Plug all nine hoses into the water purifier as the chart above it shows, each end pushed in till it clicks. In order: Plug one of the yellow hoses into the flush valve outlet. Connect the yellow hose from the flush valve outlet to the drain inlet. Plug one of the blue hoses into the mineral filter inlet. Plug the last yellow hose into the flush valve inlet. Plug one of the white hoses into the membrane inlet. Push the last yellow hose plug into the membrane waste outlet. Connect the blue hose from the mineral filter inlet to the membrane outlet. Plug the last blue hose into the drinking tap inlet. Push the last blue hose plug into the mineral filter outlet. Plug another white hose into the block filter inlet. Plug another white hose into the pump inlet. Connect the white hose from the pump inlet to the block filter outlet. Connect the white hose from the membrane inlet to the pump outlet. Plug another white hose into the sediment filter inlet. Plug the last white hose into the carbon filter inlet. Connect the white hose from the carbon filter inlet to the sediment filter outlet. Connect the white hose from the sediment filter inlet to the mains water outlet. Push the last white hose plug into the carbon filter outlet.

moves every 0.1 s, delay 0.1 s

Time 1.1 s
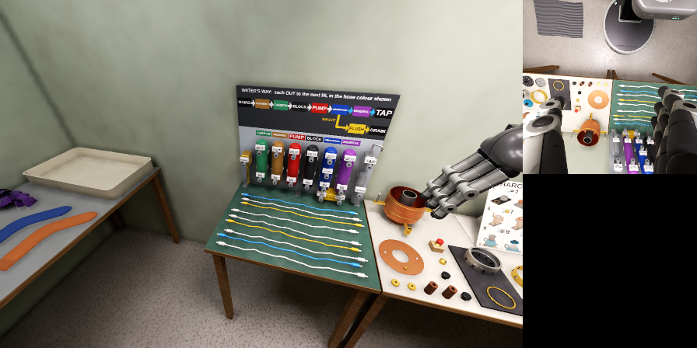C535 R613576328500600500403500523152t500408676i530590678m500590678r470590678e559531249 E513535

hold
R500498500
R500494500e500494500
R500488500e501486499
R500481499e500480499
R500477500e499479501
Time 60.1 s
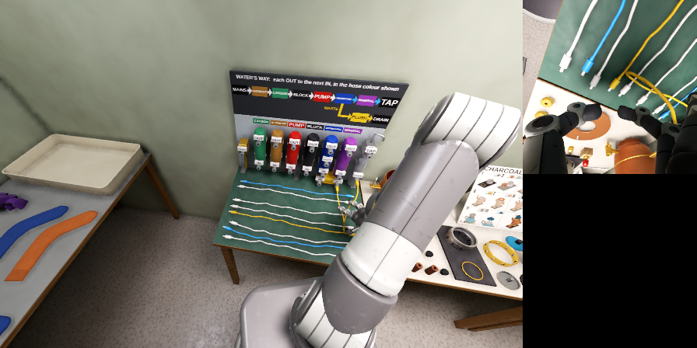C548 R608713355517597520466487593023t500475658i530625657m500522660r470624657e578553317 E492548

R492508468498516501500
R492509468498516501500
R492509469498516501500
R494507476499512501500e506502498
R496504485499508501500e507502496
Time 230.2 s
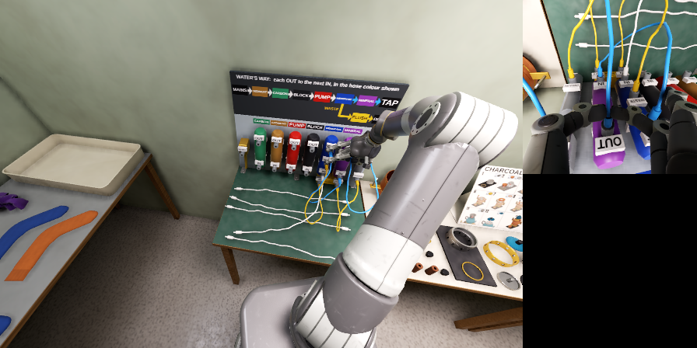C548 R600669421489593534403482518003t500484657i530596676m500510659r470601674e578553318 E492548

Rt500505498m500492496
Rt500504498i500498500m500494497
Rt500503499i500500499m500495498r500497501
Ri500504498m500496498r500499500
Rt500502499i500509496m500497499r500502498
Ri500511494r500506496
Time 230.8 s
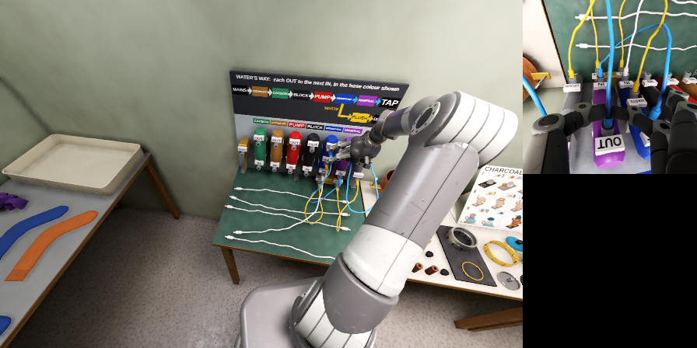C548 R600669421489594534403482518004t500483658i530596675m500510660r470601673e578553318 E492548

Rt500502499i500510494m500498499
Rt500499500i500511494m500501499r500510494
Rt500495500i500512492m500507499r500514491
R500500498t500492501i500514490m500511500r500516489
Rt500493500i500511491m500510500r500511491
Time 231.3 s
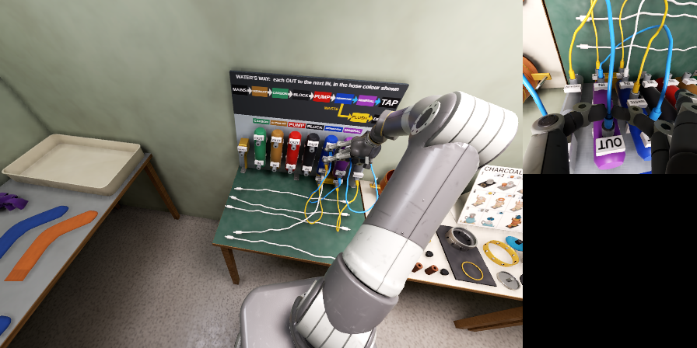C548 R600669420489594533403482518007t500482658i530613666m500513660r470613666e578553318 E492548

Rr500506495
hold
Ri500503497r500504496
R499498499r500503497
R497488494500499500500
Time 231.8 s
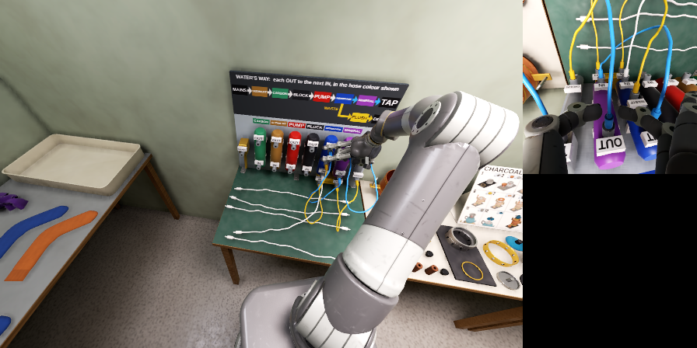C548 R600669420489594533403482518024t500476658i530622659m500523660r470623659e578553318 E492548

R493478490500496500500r500504497
R478473492499490499500
R461475496499485499500r500502498
R451485498498483499500
R448495498498482500500
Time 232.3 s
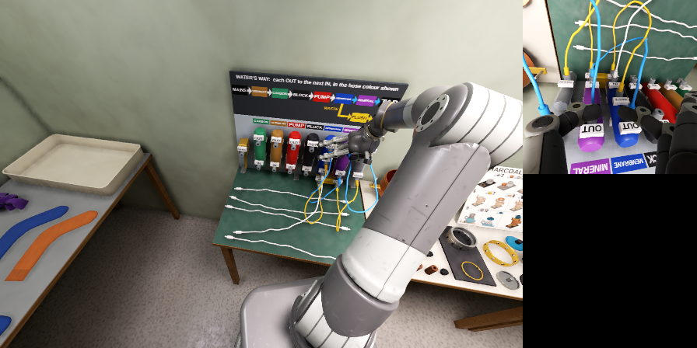C548 R590659417485594531401483504024t500475658i530622659m500523660r470625657e573547313 E492548

R448504497498483500500
R450509497498484499500
R449514496498484499500
R450517496499485500500e489503510
R452520495499485500500
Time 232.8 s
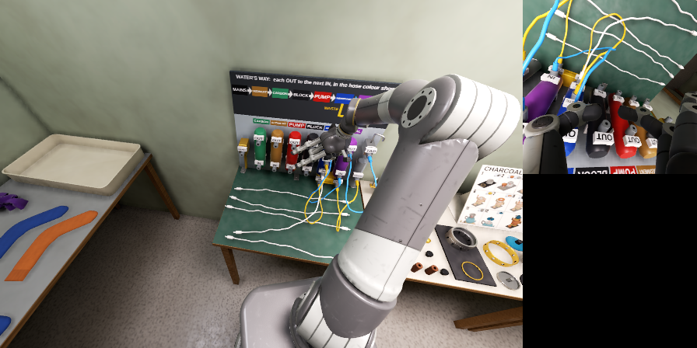C548 R562661415479595522405485473024t500475658i530622659m500523660r470625657e567545315 E492548

R453521495499485499500
R453523494499485499500
R454525494499486499500
R454525494499486499500
R454526494500486499500
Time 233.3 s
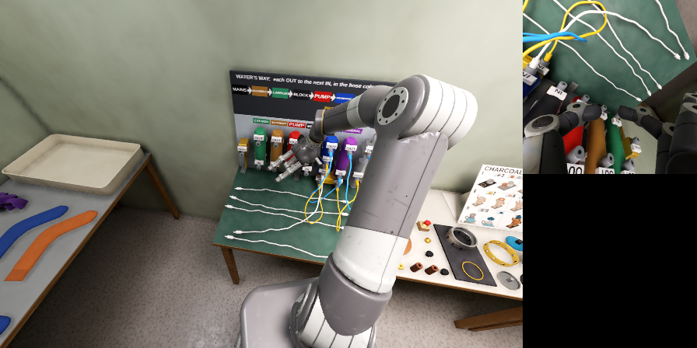C548 R536673412475596514416486448024t500475658i530622659m500523660r470625657e561549323 E492548

R455526495500486499500
R455526495499485499500
R454526495500485499500
R454526494500486499500
R455526494500486499500
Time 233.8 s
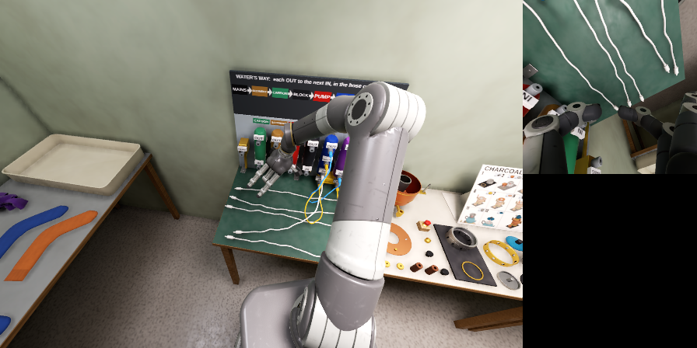C548 R510688408475597505434487426024t500475658i530622659m500523660r470625657e554557334 E492548

R455526495500486499500
R455527495500486499500
R455527494500486499500
R455526494501486499500
R455526494501486499500e467522515
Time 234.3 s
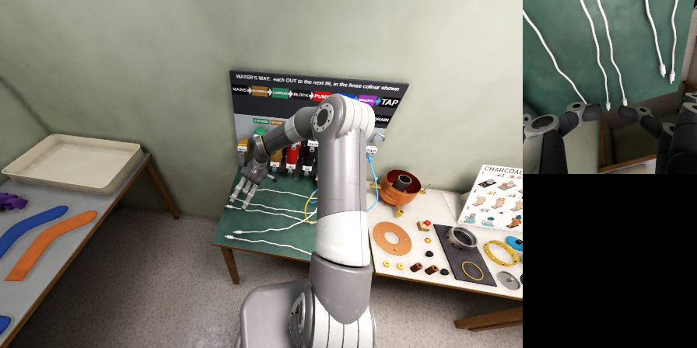C548 R485703405477597498456487411024t500475658i530622659m500523660r470625657e541568346 E492548

R455527494501486499500
R457526495501487499500
R467519496500490499500
R479512497500493499500
R489506499501496500500
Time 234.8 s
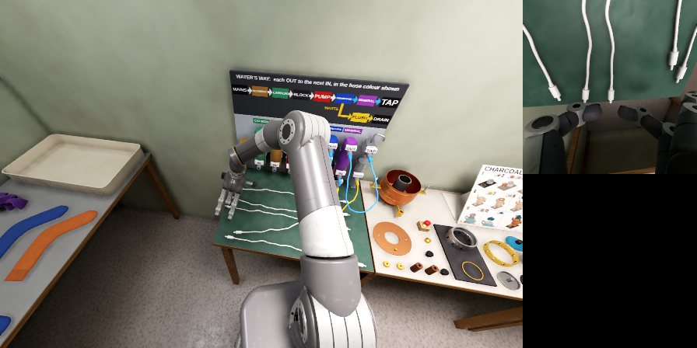C548 R462717402480598493479488403024t500475658i530622659m500523660r470625657e525582353 E492548

R495502500
R499500500
hold
hold
hold
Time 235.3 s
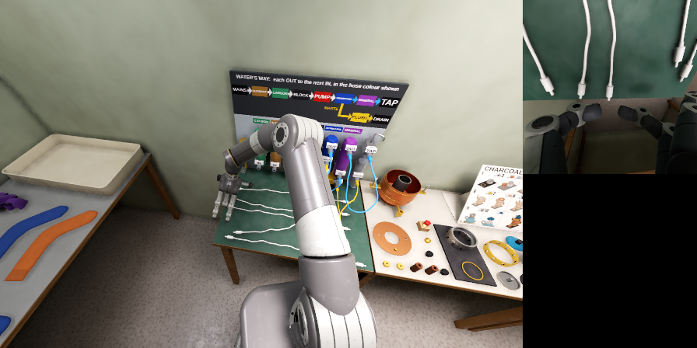C548 R459719402481598493482489402024t500475658i530622659m500523660r470625657e522584354 E492548

R501510496500501500500
R503520492
R503525492500501500500
R503524494
R502520496500501500500
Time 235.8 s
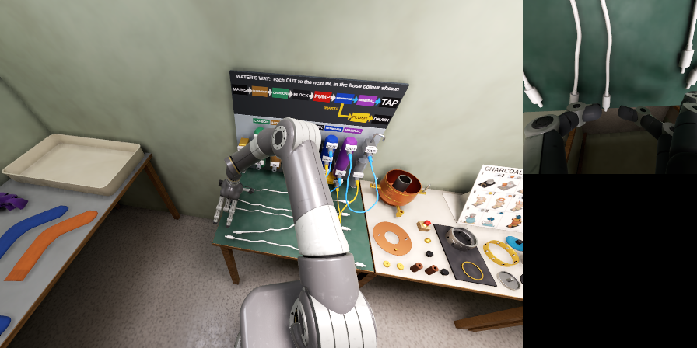C548 R460727399481598493481489402024t500475658i530622659m500523660r470625657e522587355 E492548

R500517499
R500513500
R500510500
R500506499
R500506499t500498502
